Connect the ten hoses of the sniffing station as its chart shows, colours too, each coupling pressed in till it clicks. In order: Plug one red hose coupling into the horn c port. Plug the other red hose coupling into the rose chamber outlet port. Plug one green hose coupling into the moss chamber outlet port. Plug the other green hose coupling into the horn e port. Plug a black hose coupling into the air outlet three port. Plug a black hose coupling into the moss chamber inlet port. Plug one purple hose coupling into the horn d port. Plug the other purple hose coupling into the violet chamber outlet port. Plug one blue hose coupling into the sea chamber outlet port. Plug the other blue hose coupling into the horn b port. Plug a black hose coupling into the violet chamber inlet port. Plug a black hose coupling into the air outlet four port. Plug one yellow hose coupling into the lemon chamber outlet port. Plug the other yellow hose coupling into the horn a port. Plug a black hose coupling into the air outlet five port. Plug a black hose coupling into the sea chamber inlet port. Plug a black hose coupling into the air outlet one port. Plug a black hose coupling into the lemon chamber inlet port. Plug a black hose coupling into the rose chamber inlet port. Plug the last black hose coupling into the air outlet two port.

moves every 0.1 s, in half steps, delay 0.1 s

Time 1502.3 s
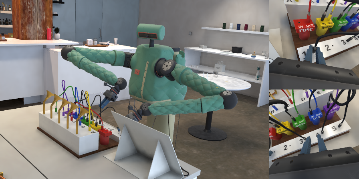C514 R452656735441572463447499585023e381574813 L486673682422560483478500598012e651612682

L500510502
L502510502
L502508502
L502512502
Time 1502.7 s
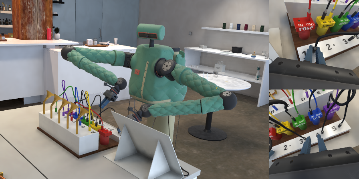C514 R452656735441572463447499585023e381574813 L486675682422560482478501598012e651613682

L502516502
L504516503
hold
L504502503
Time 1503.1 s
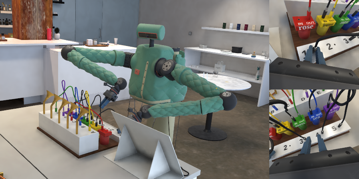C514 R452656735441572463447499585023e381574813 L486677682421559482479501598012e651614682

L504496503
L504492503
hold
L504494503
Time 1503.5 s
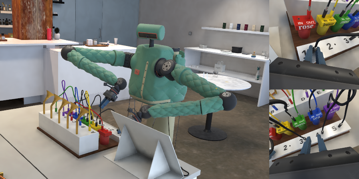C514 R452656735441572464447499585023e381574813 L486677682422560483479500598012e651614682

hold
hold
hold
hold
L504494503500500500514
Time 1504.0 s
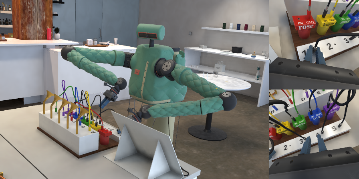C514 R452656735441572463447499585023e381574813 L486677682422560483478500598012e651614682

L504494503500500500511
L504490503
L503484505
L505476505
